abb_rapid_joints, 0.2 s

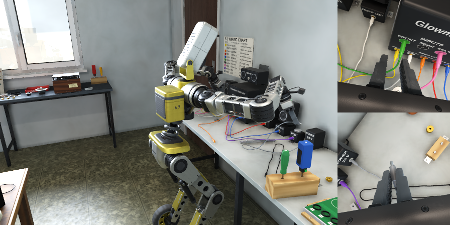R joints 119 81 -106 120 -109 95 80, 414 -424 216, 34 -34 -87, -71 -70 0, 10. L joints 118 69 -117 120 -110 63 57, 488 290 181, 57 0 -82, 0 -100 0, 23. Torso joints 330. Base. Camera -627 -1273 698, 38 87 -33, 91 -41 -4
T_ROB_R: MoveAbsJ [119.5,81.4,-106.4,119.7,-108.9,94.7,80.2], vmax, fine, tool0;
T_ROB_R: g_MoveTo 9.6;
T_ROB_L: MoveAbsJ [118.4,68.5,-116.9,119.9,-110.0,63.2,56.5], vmax, fine, tool0;
T_ROB_L: g_MoveTo 22.7;
Set_torso [330.5];
Set_base [0.0,0.0,0.0];

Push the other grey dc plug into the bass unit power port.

T_ROB_R: MoveAbsJ [127.1,78.6,-108.5,125.5,-101.7,98.3,83.3], vmax, fine, tool0;
T_ROB_R: g_MoveTo 0.0;
T_ROB_L: MoveAbsJ [118.5,68.5,-116.9,119.9,-109.9,63.3,56.5], vmax, fine, tool0;
Set_base [0.3,0.0,0.0];
